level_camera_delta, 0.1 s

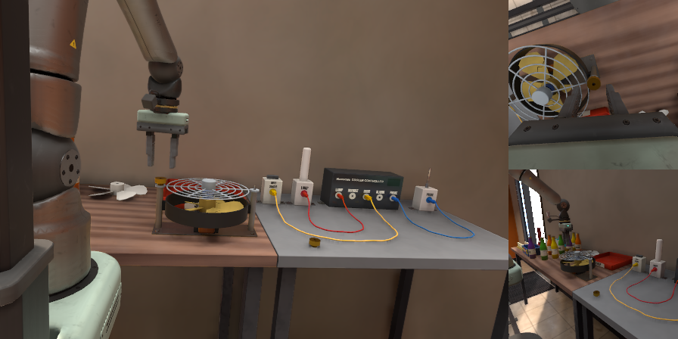R -211 160 840, 0 100 0, -100 0 3, 42. Base. Camera 1130, 2 18 98, 100 -9 0

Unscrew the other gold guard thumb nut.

R501504500500500500500 B500500500
